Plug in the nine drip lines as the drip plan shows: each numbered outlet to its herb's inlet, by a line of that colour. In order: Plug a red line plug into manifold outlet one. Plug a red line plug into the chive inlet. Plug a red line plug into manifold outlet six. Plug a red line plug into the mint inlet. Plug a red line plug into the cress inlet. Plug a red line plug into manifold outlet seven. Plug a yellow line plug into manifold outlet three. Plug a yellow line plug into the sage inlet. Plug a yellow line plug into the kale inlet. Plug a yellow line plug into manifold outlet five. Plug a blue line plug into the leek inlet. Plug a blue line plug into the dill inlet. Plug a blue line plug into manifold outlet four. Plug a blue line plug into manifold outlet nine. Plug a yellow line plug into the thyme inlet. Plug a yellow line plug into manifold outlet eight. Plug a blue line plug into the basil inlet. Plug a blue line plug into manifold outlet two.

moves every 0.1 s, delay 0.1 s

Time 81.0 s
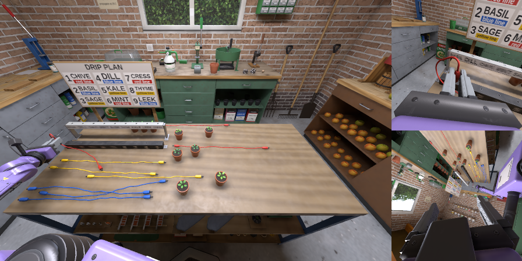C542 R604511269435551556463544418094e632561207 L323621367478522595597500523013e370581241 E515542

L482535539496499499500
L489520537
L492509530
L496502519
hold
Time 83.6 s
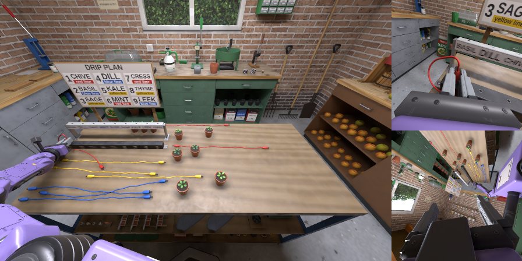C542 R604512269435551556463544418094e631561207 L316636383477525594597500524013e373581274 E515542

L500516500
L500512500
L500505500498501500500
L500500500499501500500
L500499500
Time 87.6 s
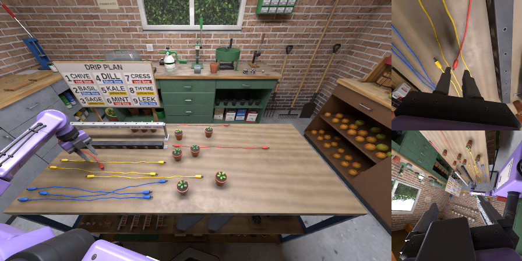C542 R604511269435551556463544418094e632561207 L374631347517598493557496582029e372581266 E515542

L502517497
hold
L500503499499500500500
hold
hold
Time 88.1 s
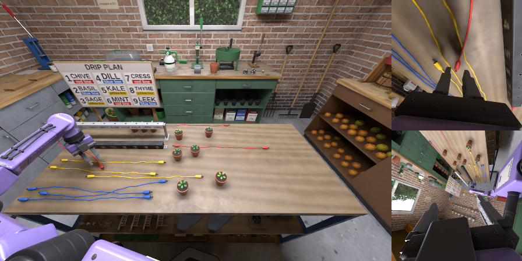C542 R604511269435551556463544418094e632561207 L375637346521597485560500580029e373579271 E515542

L500500500
L502505499500501500491
L505515498500502500500
L506524497500502500500
L505529498
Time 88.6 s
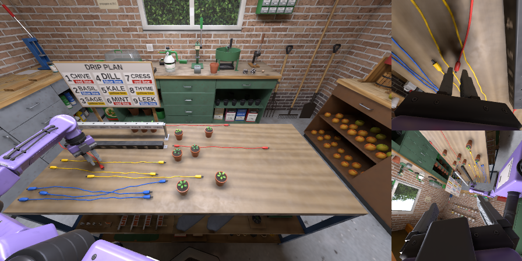C542 R604511269435551556463544418094e632561207 L376640346520597484561500579020e373579271 E515542

L502527499
L500522500
L500514500
hold
L500503500
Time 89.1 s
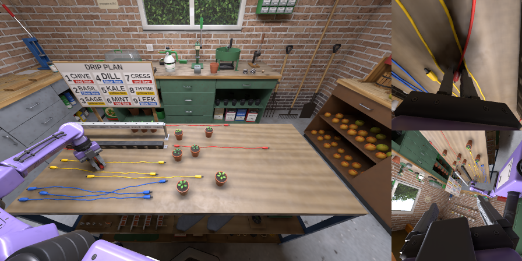C542 R604511269435551556463544418094e632561207 L377649345520597484562500579020e373579272 E515542

hold
hold
hold
L500502500500500500480
hold
hold
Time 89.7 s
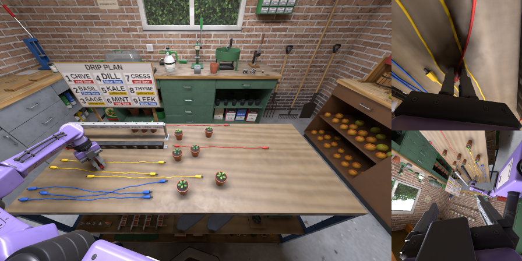C542 R604512269435551556463544418094e632561207 L377649345520597484562500579013e373579273 E515542

hold
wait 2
L500489500
L500474501502501501500
L498458503508503505500
L496449505515506510500
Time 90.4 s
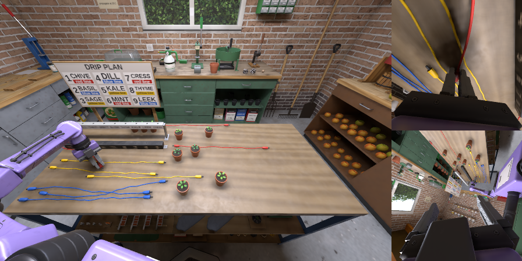C542 R604511269435551556463544418094e632561206 L377645345520597485562499578013e373579271 E515542

L493450510522509514500
L489454516526510517500
L484462524528511518500
L480468530528511519500
L477472535529511519500
